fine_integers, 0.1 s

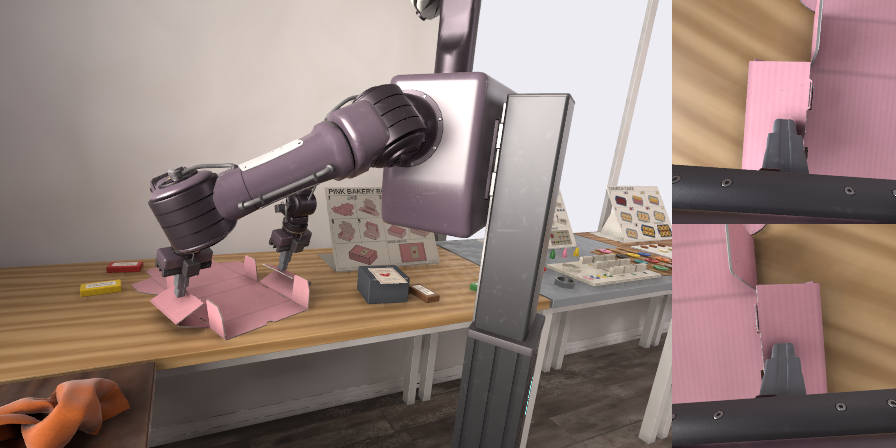R 507 -40 872, 33 -6 -94, -19 -98 0, 0. L 565 257 873, 34 -6 -94, -19 -98 0, 0. Base. Camera -202 769 1261, 53 -81 -23, -83 -56 6
50657,-4043,87215,30508,-2946,5344,0,56491,25721,87302,30493,-2981,5429,0,0,0,0

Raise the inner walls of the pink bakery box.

50412,-3817,90856,30509,-2957,5336,32,56170,25525,90909,30495,-2976,5415,0,7,-6,-1
